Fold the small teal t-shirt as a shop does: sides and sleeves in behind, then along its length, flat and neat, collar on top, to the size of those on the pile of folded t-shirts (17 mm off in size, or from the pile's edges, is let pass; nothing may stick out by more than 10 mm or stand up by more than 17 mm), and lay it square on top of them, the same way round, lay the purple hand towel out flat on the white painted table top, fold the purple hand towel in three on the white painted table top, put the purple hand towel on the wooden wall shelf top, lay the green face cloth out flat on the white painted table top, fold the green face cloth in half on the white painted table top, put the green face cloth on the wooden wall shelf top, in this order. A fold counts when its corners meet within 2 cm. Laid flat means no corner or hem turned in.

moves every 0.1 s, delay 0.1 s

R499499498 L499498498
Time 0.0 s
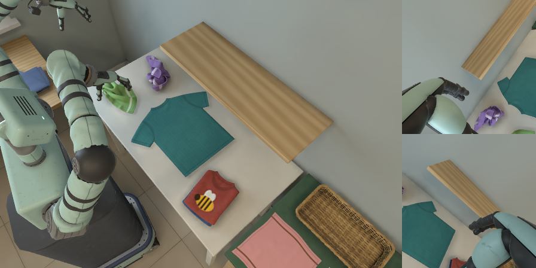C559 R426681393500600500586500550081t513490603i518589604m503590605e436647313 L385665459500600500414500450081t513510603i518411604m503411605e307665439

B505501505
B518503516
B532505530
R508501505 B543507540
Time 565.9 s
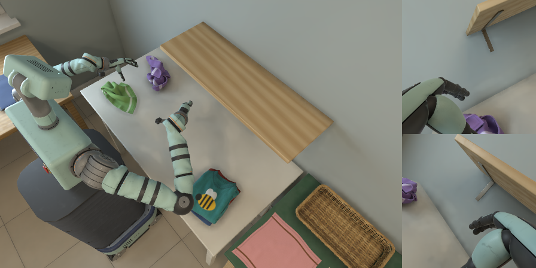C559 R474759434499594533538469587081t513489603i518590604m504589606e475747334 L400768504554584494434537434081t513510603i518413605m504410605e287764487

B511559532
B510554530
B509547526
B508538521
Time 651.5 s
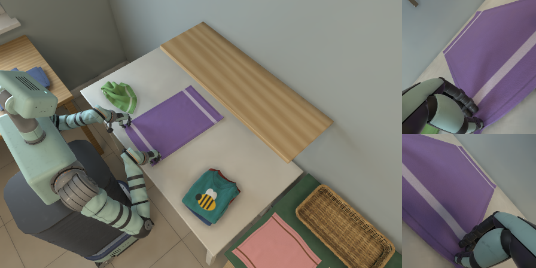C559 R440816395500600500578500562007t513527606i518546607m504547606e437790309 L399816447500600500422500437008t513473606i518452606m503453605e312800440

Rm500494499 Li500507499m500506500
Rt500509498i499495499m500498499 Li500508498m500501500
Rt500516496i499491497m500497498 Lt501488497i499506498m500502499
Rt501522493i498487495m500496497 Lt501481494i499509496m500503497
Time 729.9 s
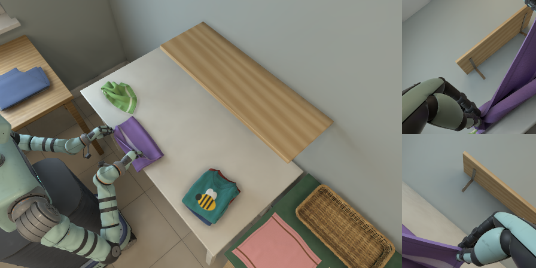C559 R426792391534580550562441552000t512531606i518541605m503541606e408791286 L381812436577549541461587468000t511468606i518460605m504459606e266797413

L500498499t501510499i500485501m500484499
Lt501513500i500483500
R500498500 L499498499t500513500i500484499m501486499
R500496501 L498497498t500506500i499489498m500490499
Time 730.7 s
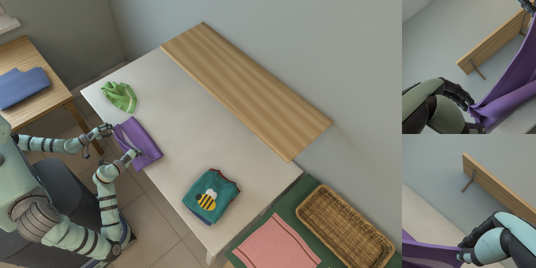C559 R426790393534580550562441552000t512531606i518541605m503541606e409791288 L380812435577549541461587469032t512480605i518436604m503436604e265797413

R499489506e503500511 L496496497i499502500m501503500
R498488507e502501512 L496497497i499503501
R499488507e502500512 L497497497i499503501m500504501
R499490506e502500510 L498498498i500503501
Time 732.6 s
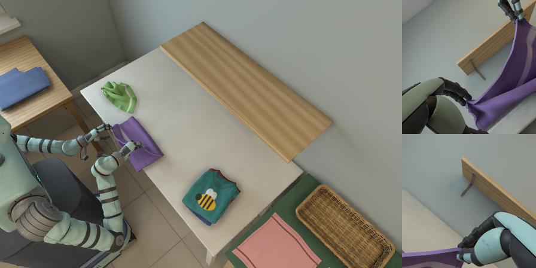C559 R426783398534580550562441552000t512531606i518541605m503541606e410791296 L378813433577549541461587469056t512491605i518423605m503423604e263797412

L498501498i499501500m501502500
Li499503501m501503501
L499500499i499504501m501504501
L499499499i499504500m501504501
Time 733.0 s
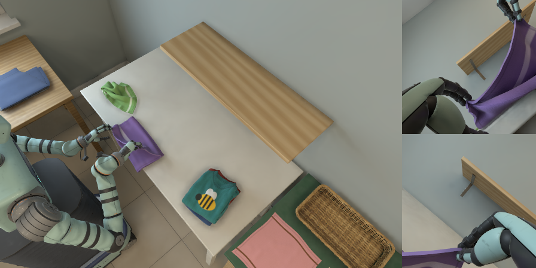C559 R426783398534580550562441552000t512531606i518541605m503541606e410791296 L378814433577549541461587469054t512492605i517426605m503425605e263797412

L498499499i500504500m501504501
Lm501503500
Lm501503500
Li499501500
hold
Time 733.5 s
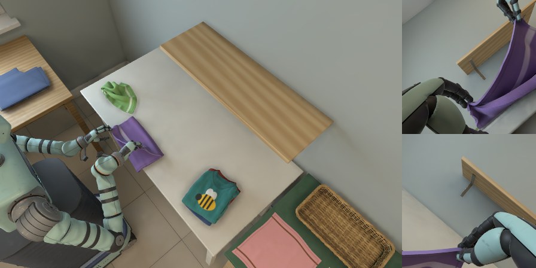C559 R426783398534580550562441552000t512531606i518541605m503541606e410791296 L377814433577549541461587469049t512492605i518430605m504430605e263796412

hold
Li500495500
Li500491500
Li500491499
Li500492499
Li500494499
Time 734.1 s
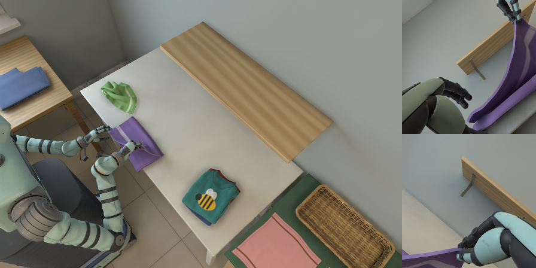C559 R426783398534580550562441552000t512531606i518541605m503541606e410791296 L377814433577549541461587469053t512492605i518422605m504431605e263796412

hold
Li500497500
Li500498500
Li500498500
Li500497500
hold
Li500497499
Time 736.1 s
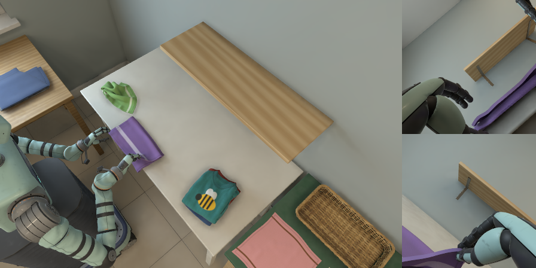C559 R423798389543569558554428544000t512531606i518541605m503541606e402793279 L376815431580535549473593477050t513492605i518429605m503430605e265797411

R496515493504500495500e490502491 L498501498503499496500
R496514494504500495500e491502493 L497501498504499496500
R497513495505500494500e492503496 L497501499505499495500
R497513496504500495500e492502497 L498501499504499495500
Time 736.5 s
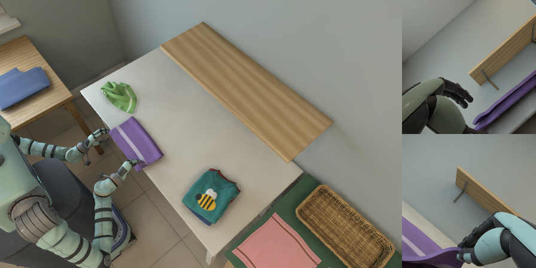C559 R422804387548561563548422539000t512531606i518541605m503541606e398793276 L375816431581528552479596482050t513492605i518429605m503430605e267798411

R498510497503500496500e494502499 L499501499503499496500
R499506498503500497500e497501500 L499500499503499497500
hold
R499500499
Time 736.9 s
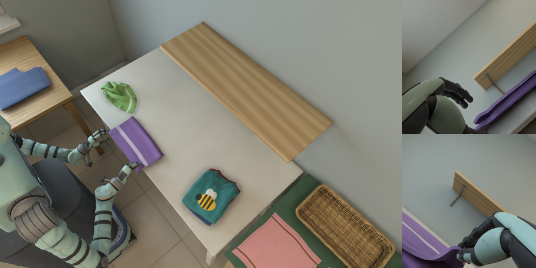C559 R421808386551555566543417535000t512531606i518541605m503541606e397794275 L374816431582520554484598487050t513492605i518429605m503430605e268799410

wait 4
Rt502522492m501495497
Rt501511496i500498499m500504499
Rt501489500i501519502m500518501
Rt501474499i500529501m500532500
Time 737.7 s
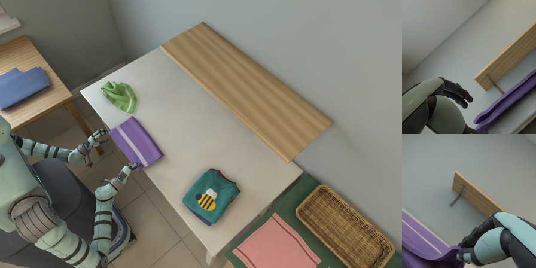C559 R421809386551555566544417535000t512530606i518542605m504543606e397794275 L374816431582520554484598487050t513492605i518429605m503430605e268799410

Rt501471499i499532499m500527500
Rt500480499i499521498
Rm500508499
hold
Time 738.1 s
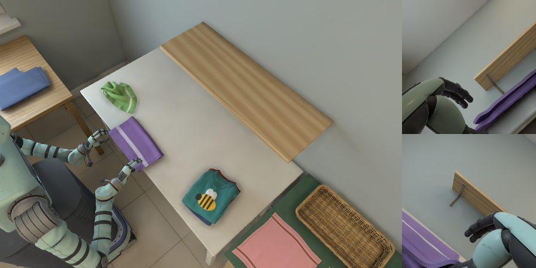C559 R421809386551555566544417535057t513504605i517574606m503572606e397794275 L374816431582520554484598487050t513492605i518429605m503430605e268799410

hold
R499498500
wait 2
R500498499500500499500
R500497499
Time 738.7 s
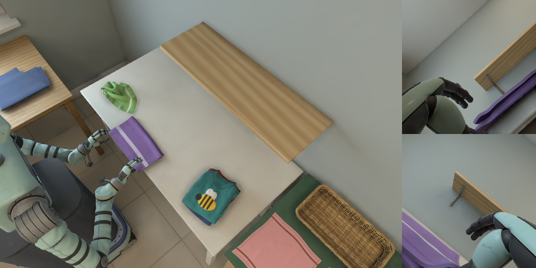C559 R421808386551555566544417535061t513503605i517576605m503576605e397794275 L374816431582520554484598487050t513492605i518429605m503430605e268799410

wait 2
R499498499
hold
R499498500
R499497500
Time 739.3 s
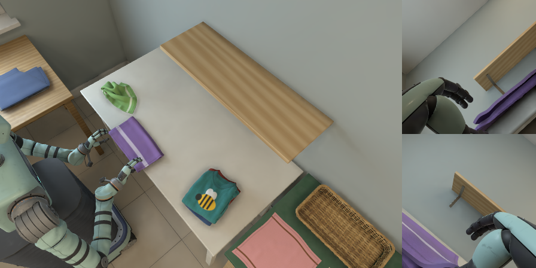C559 R421808386552555566543417536061t513503605i517576605m503576605e397794275 L374816431582520554484598487050t513492605i518429605m503430605e268799410

hold
hold
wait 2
R497498498500501499500 L500499500
R494499496501501498500 L501499501
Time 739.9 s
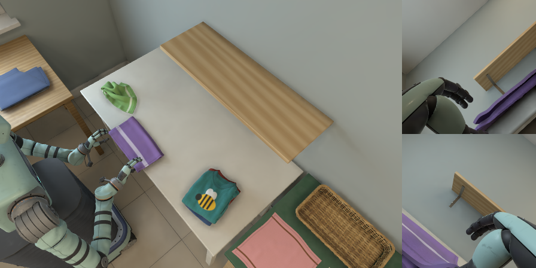C559 R421807385552555565543417535061t513503605i517576605m503576605e396794275 L375816431582521554484598487050t513492605i518429605m503430605e269799410

R491500494501501498500 L503498503
R491500494502501497500 L504498503
R492501494503501495500 L504499503
R493504495503501494500 L504499503
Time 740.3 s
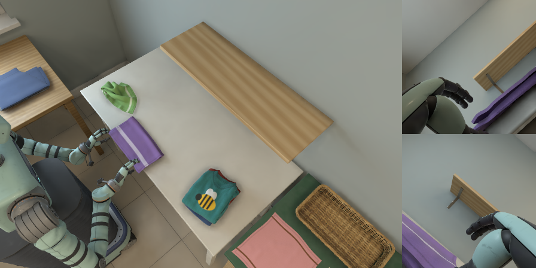C559 R418808383555551566540414533061t513503605i517576605m503576605e393795273 L376816432582520554484598487050t513492605i518429605m503430605e270799411

R494507497504501494500 L503498502
R495509497505501493500 L502498502
R496509498505501493500 L502499502
R497509499505501493500 L503499502
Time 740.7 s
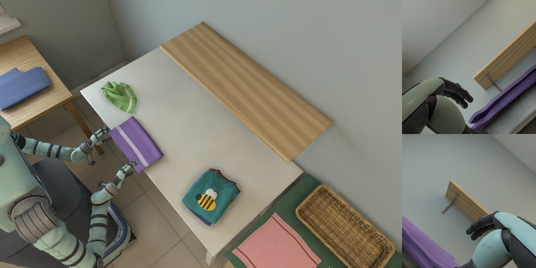C559 R416811382561541568532409526061t513503605i517576605m503576605e390796275 L378816433582520554484598487050t513492605i518429605m503430605e272799411

R498509500505501493500 L503498502
R498508500505501493500 L502498502
R499508500505501494500 L502499502
R499507501504501494500 L502499501
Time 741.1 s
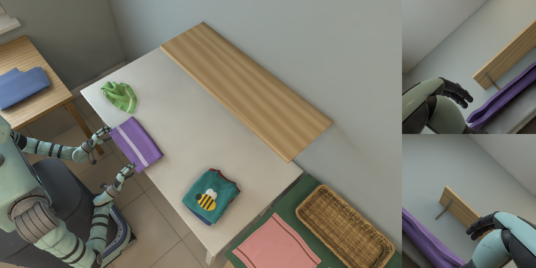C559 R415815382566528570522404518061t513503605i517576605m503576605e389798279 L379816434582520554484598487050t513492605i518429605m503430605e273799412

R498505500503501495500 L501499501
R498503500503501497500 L501499501
hold
hold
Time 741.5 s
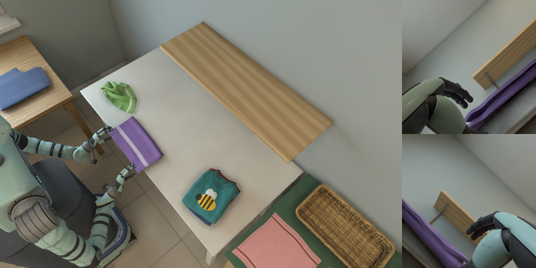C559 R415818382568521570516402513061t513503605i517576605m503576605e387799282 L380816435582520554484598487050t513492605i518429605m503430605e274800412

hold
R501499501
R503499502
R505499503 L500499500
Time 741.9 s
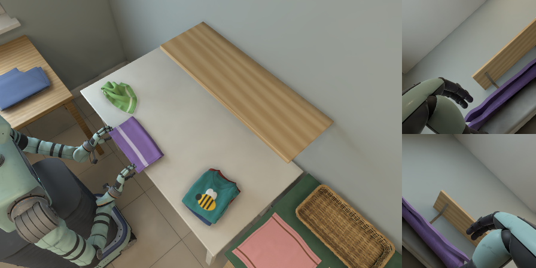C559 R416818383568521570516402513061t513503605i517576605m503576605e388799283 L380816435582520554484598487050t513492605i518429605m503430605e274800412

R506500505
R507500505 L501498500
R507499505
R507499505 L500499500
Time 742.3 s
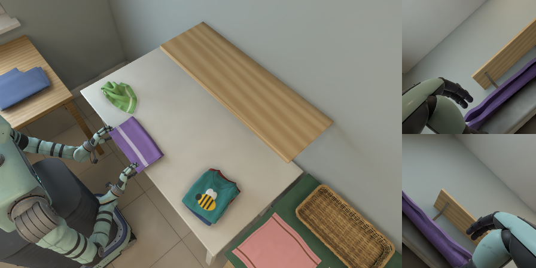C559 R419818385568521570516402513061t513503605i517576605m503576605e389800285 L380816435582521554484598487050t513492605i518429605m503430605e274800412

R506499505 L500499500
R505499504
R504499502
L500499500
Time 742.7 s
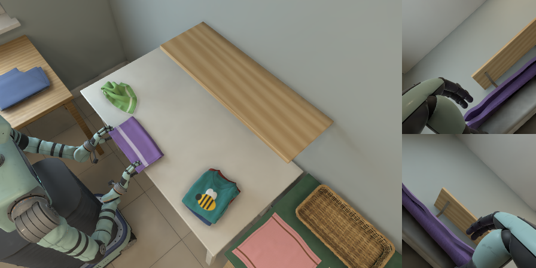C559 R421818387568521570516402513061t513503605i517576605m503576605e391800287 L381816436582521554484598487050t513492605i518429605m503430605e274800413

R500499500
L500498499500500501500
hold
L499498499500500500500
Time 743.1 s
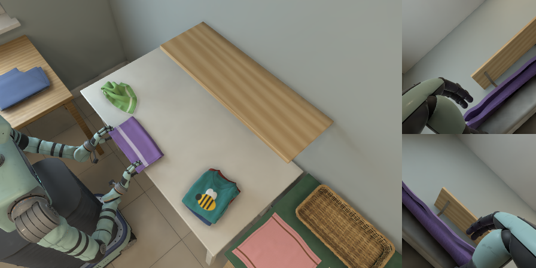C559 R421818387568521570516402513061t513503605i517576605m503576605e391800287 L381816435582521554483598487050t513492605i518429605m503430605e274800413

Rt500502500i500498500m500497500 L499499500t500498500i500503500m500503500
R499498499t500504500i500495500m500495500 Lt500496500i500505500m500505500
Rm500495500 Li500505500m500505500
Rt500504500i500495500m500495500 Lt500496500i500505500m500505500
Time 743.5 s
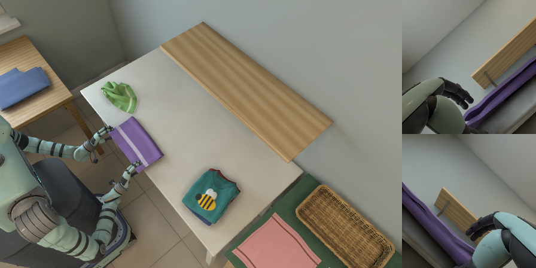C559 R421818387568521570516402513054t513505605i517572605m503571605e391800287 L381817436582521554483598487043t513489605i518433605m503434605e274800413

Rt500504500i500495500m500495500 Lt500496500i500505500m500505500
Ri500495500m500495500 Lt500496500i500505500m500505500
Rt500504500i500495500m500495500 Lt500496500i500505500m500505500
Rt500504500i500495500m500495500 Lt500495500i500505500m500505500
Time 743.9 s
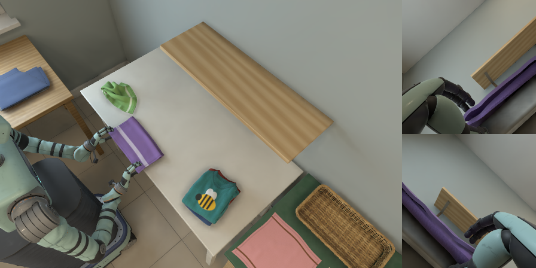C559 R421818387568521570516402513044t513509605i517566605m504566605e391800287 L381817436582521554483598487033t513485605i518439605m503440605e274800413

Rt500504500i500495500m500495500 Lt500495500i500504500m500505500
Rt500504500i500495500m500495500 Lt500495500i500505500m500505500
Rt500505500i500495500m500495500 Lt500495500i500505500m500505500
Rt500505500i500495500m500495500 Lt500494500i500505500m500505500
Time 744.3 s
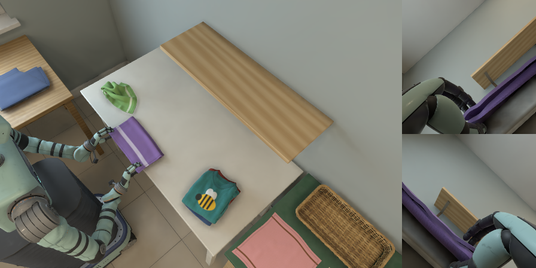C559 R421818387568521570516402513034t513514605i517560605m504560605e391800287 L381817436582521554483598487022t513479605i518445605m503446605e274800413

Rt500505500i500495500m500494500 Lt500494500i500505500m500505500
Rt500505500i500495500m500494500 Lt500495500i500505500m500505500
Rt500505500i500495500m500494500 Lt500494500i500505500m500505500
Rt500505500i500494500m500494500 Lt500494500i500505500m500506500
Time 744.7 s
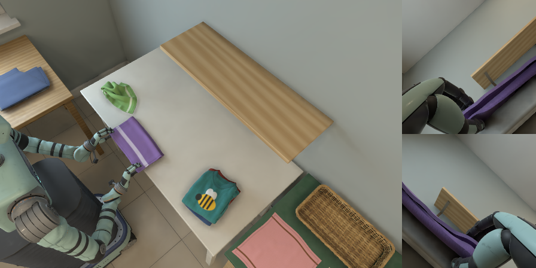C559 R421818387568521570516402513022t513520605i517554606m504553606e391800287 L381817436582521554483598487011t513474605i518451605m503451606e274800413

Rt500506500i500494500m500494500 Lt500493500i500506500m500506500
Rt500506500i500494500m500493499 Lt500492499i500506500m500506499
Rt500506500i500493500m500493499 Lt500490499i500507499m500507499
Rt500507500i500492500m500492499 Lt500494499i500509498m500508499
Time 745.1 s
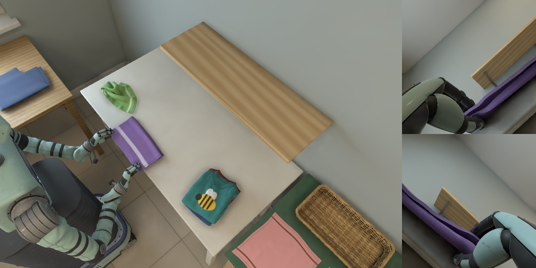C559 R421818387568521570516402513012t513525605i517550606m503549607e391800287 L380816435582521554483598486007t513473606i518454607m503455607e274800413

Rt499507500i500491499m500494499 Lt500489497i499507498m501505498
Rt499508499i500490497m500497498 Lt501480494i498512496m501508496
Rt499507499i500494499m500496498 Lt502473491i498514494m501509494
Rt500512497i500490497m500492497 Lt502473491i498515494m501510495
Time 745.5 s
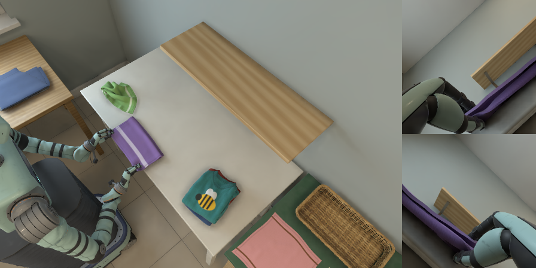C559 R421818387569521570516402513008t513526606i518546607m503548607e391800287 L380817435582521554483598487004t513473606i519456606m503456607e274800413

R500500500t501518494i499487495m501489496
Rt501522492i498483493m501488495
hold
hold
R500499500
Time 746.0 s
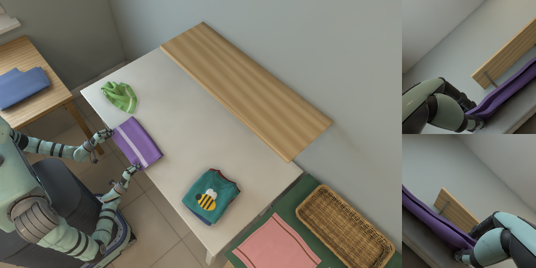C559 R421818387569521570516402513005t514529606i520546607m503547607e391800287 L380816435582521554483598487004t513472606i520457606m505456607e274800413

hold
R500499500
hold
R500498500
hold
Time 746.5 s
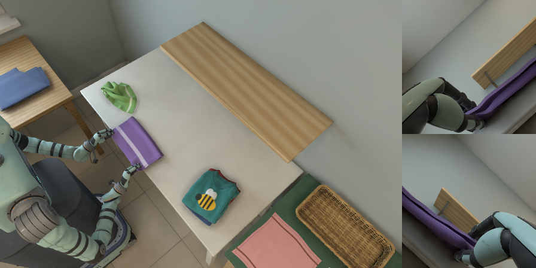C559 R421817387568521570516402513005t514529606i520546607m503546607e391799287 L380816435582521554483598486004t513472606i520457606m505456607e274800413

hold
R500498500
L500499500500500499500
R500498500
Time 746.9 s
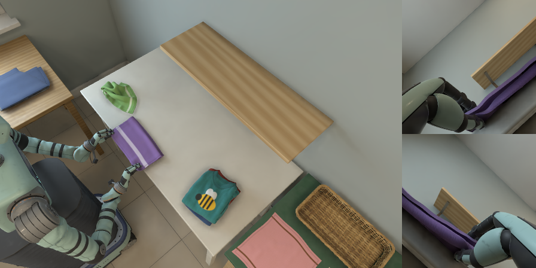C559 R421817387568521570516402513004t514529606i520546606m503546607e391799287 L380816435582521554484598486004t513472606i520457606m505456607e274800413

hold
R500497500
hold
hold
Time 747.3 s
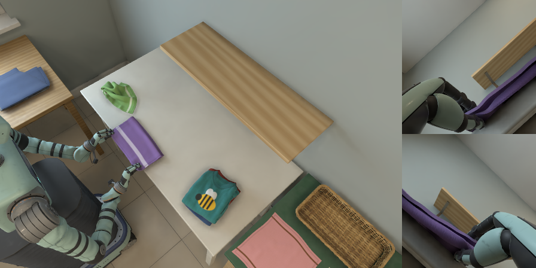C559 R421816387568521570516402513004t514529606i520545606m503546607e391799287 L380817435582521554484598486004t513472606i520457606m505456607e274800412

R500498500
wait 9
R499495500 L501495501500500501500
R499490500499499501500 L501490502499500502500
R500486499498499502500 L502485502499500502500
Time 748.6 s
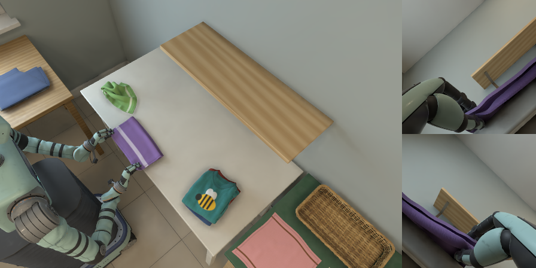C559 R421815388568522570517403514004t514529606i520545606m503545607e392799285 L380815436581523554482597485004t513473607i520457606m505456607e273799413

R501483500498500502500 L504482503498500503500
R503481502498500503500 L504480503498500503500
R504480503498500503500 L504479503498500502500t501478493i497511496m499508496
R505480504498500502500 L504480504498500502500t501483495i497508497m499507496
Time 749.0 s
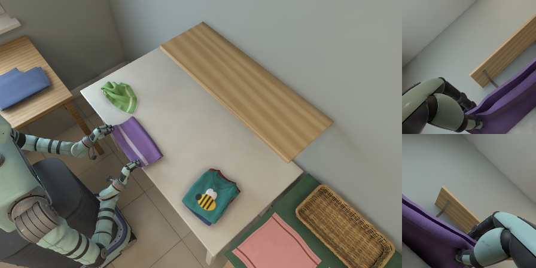C559 R423807389567528569521404518004t514529606i520545606m503545607e393798283 L383807437580528553478596482004t513473607i520457606m505456607e271798414

R506480505498500502500 L505481505498500503500
R506481505498500502500 L506481505
R506481505 L507481505499500501500t501482495
R507481506499500501500 L507481505499500502500
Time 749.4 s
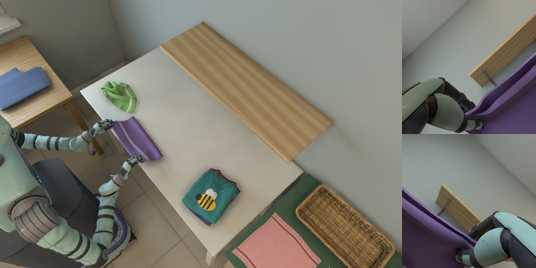C559 R425800391566532568524405521004t514529606i520545606m503545607e396797283 L386800440579532552475595480004t512473607i518457606m504456607e272798415

R507481506499500502500e509497504 L507481505499500502500
R507482505499500502500 L507482505499500501500e506502497
R507482506499500501500 L507482506498500501500e507503498
R507481506499500501500 L507482506e508502501
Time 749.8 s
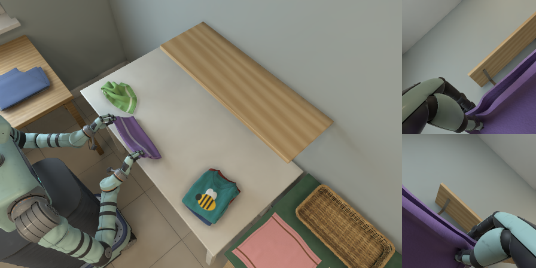C559 R429792394565535568527406523004t514529606i520545606m503545607e399796285 L389792443578535551472593477004t512473607i518457606m504456607e274799414

R507482506499500502500 L507481506499500501500
R508482506499500502500 L508481506499500502500
R508482506 L508482506
R508481506499500500500 L508482506499500501500
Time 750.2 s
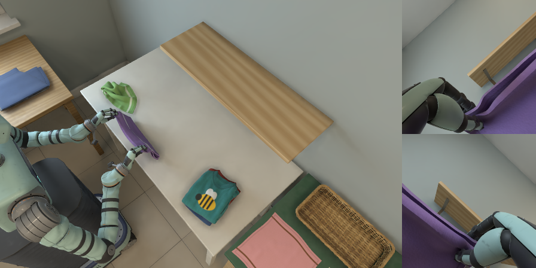C559 R433785397564537567529407524004t514528606i520545606m503545607e402795288 L393785446578538551470593476004t512473607i518457606m504456607e278799416

R508482506499500501500 L507482506
R507482506499500501500 L507482506499500501500
R505481505499500501500 L506481505
R504481503e510495507 L504480503
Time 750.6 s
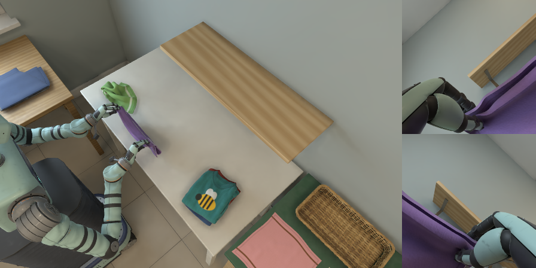C559 R436777400563540566530408526004t514528606i520545606m503545607e405794291 L396777448577540550469592475004t512473607i518457606m504456607e283798420

R503480502e510494506 L503480503
R502480502e508496506 L502481502
R502481501e507497506 L502481501500500500500
R501485500e506497505 L501485500
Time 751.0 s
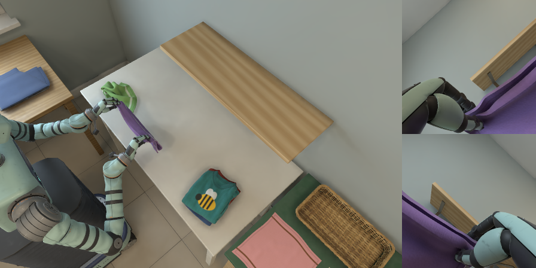C559 R437770401563540566531408526004t514528606i520545606m503545607e409792294 L398770450577540550469592475004t512473607i518457606m504456607e286797425

R500488500 L500488500
L499493500
R499497499 L499497499500500500500
hold
